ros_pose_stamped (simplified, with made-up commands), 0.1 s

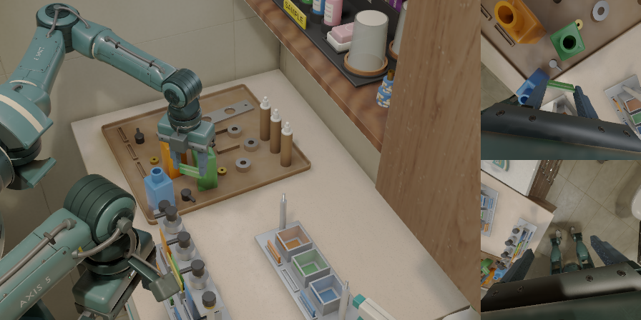R 416 -9 354, 0 0 -100, 0 -100 0, 110. L 240 492 130, 0 1 -100, 100 1 0, 51. Base. Camera 750 -380 1063, -30 67 -67, 92 39 -2
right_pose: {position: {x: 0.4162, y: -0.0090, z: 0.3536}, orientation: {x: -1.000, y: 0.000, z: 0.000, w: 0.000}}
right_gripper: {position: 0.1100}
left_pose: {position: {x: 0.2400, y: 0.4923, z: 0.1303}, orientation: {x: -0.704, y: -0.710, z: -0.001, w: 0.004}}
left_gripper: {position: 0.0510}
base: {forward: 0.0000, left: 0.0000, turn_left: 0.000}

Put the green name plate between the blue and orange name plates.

right_pose: {position: {x: 0.4163, y: -0.0091, z: 0.3531}, orientation: {x: -1.000, y: 0.000, z: 0.000, w: 0.000}}
left_pose: {position: {x: 0.2927, y: 0.4707, z: 0.1264}, orientation: {x: -0.723, y: -0.691, z: -0.001, w: 0.004}}
left_gripper: {position: 0.0461}
